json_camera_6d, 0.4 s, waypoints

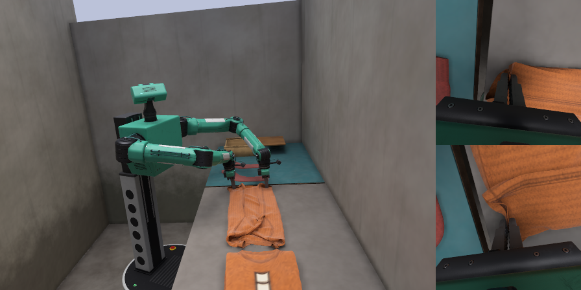R 103 267 1998, 22 94 26, -10 29 -95, 5. L 307 256 1976, 14 95 27, -10 28 -95, 4. Base. Camera 840, -8 -96 -28
{"right": {"position": [0.103, 0.267, 1.998], "rotation": [0.970, -0.187, -0.154, -0.096, 0.288, -0.953], "gripper": 0.005}, "left": {"position": [0.307, 0.256, 1.976], "rotation": [0.985, -0.108, -0.132, -0.097, 0.283, -0.954], "gripper": 0.004}, "base": [0.000, 0.000, 0.000]}

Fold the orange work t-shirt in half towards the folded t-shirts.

{"right": {"position": [0.103, 0.271, 1.996], "rotation": [0.969, -0.191, -0.159, -0.099, 0.290, -0.952], "gripper": 0.000}, "left": {"position": [0.307, 0.260, 1.975], "rotation": [0.986, -0.107, -0.129, -0.093, 0.286, -0.954], "gripper": 0.000}, "base": [0.000, 0.000, -0.001]}
